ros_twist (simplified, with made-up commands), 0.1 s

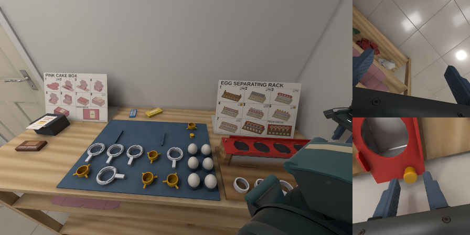R 83 -806 131, -11 -16 -98, 82 -57 1, 36. L 314 474 208, 0 0 -100, 0 100 0, 110. Base. Head -31 35. Camera 105 -45 510, 70 -41 -58, -51 -86 0

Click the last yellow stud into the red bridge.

right_twist: {linear: {x: 0.157, y: 0.158, z: 0.064}, angular: {x: 0.06, y: 0.00, z: 0.00}}
right_gripper: {position: 0.037}
left_twist: {linear: {x: 0.000, y: 0.000, z: 0.000}, angular: {x: 0.00, y: 0.00, z: 0.00}}
left_gripper: {position: 0.110}
cmd_vel: {linear: {x: 0.000, y: 0.000}, angular: {z: 0.00}}
head: {pan: 0.00, tilt: 0.00}
